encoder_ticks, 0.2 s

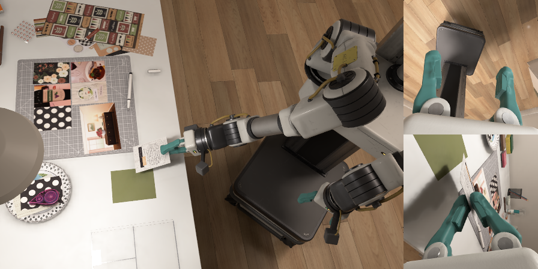R joints -18 59 -35 123 28 -43 -63, 473 -401 78, 62 -64 -45, 31 -32 90, 0. L joints -29 23 1 109 -1 48 30, 403 -14 177, 0 0 -100, 0 -100 0, 72. Torso joints 618. Camera 795 -218 963, -43 -14 -89, -57 80 15
1843,2716,1647,3442,2371,1564,1330,0,1723,2304,2060,3293,2041,2595,2388,72,618

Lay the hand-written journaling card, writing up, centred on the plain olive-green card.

1843,2750,1636,3319,2425,1681,1283,0,1723,2304,2059,3293,2042,2596,2388,72,618
